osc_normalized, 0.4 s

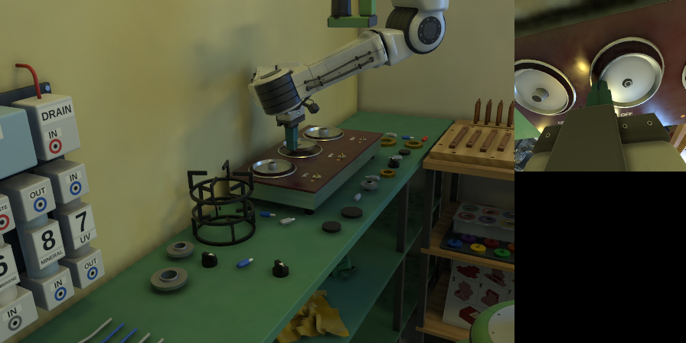R 710 -53 119, 0 1 -100, -1 -100 -1, 4. Base. Camera -39 1338 658, 50 -79 -37, -85 -52 -6

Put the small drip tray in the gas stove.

[0.000, -0.002, -0.085, 0.000, 0.000, 0.000, 0.67, 0.000, 0.000, 0.000]
